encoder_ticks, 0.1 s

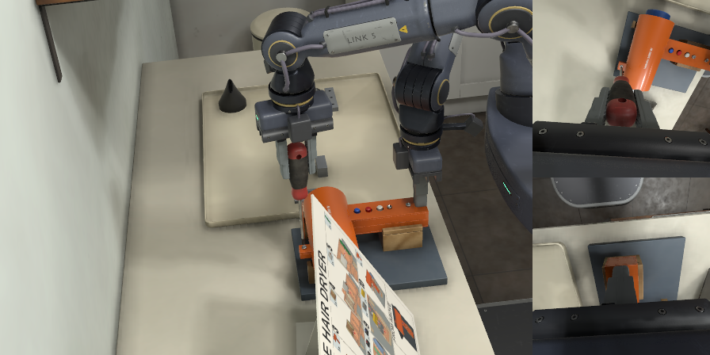R joints -55 51 -11 100 -7 44 52, 345 101 859, 0 0 -100, 0 100 0, 0. L joints -10 38 1 71 -21 76 116, 557 170 1002, 1 -1 -100, -99 -16 0, 31. Torso joints 484. Base. Camera 617 1322 1810, -1 -81 -58, -99 7 -9
1422,2631,1919,3191,1971,2545,2639,0,1934,2476,2063,2853,1813,2913,3367,31,484,0,0,2048

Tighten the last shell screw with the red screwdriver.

1424,2634,1919,3191,1971,2543,2639,0,1930,2479,2052,2856,1818,2907,3408,0,484,0,0,2048
